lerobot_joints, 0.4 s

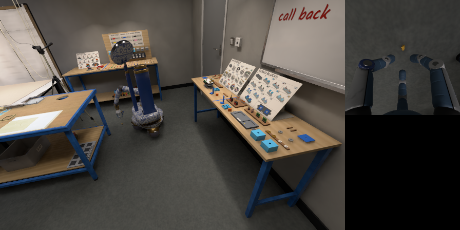R joints -50 71 2 81 -3 28 -58, 381 403 146, -1 0 -100, -36 93 0, 38, tips 0 -27 146, 24 14 147, -24 13 147. Torso joints 30. Base. Camera -1899 305 1392, 80 -29 -53, -39 -91 -9
{"j1.pos": -49.9, "j2.pos": 71.1, "j3.pos": 2.0, "j4.pos": 80.6, "j5.pos": -3.4, "j6.pos": 28.5, "j7.pos": -57.9, "grip.pos": 27, "thumb_x.pos": 0.0, "thumb_y.pos": -27.3, "thumb_z.pos": 146.4, "index_x.pos": 23.8, "index_y.pos": 13.5, "index_z.pos": 146.7, "middle_x.pos": -23.5, "middle_y.pos": 13.4, "middle_z.pos": 146.8, "t1.pos": 30.3, "forward.pos": 0.0, "left.pos": 0.0, "turn_left.pos": 0.0}

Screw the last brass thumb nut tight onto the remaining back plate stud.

{"j1.pos": -50.0, "j2.pos": 79.4, "j3.pos": 2.1, "j4.pos": 74.2, "j5.pos": -3.9, "j6.pos": 26.3, "j7.pos": -57.5, "grip.pos": 27, "thumb_x.pos": 0.0, "thumb_y.pos": -27.3, "thumb_z.pos": 146.2, "index_x.pos": 24.6, "index_y.pos": 13.6, "index_z.pos": 146.0, "middle_x.pos": -23.5, "middle_y.pos": 13.6, "middle_z.pos": 147.2, "t1.pos": 30.4, "forward.pos": 0.0, "left.pos": 0.1, "turn_left.pos": 0.0}
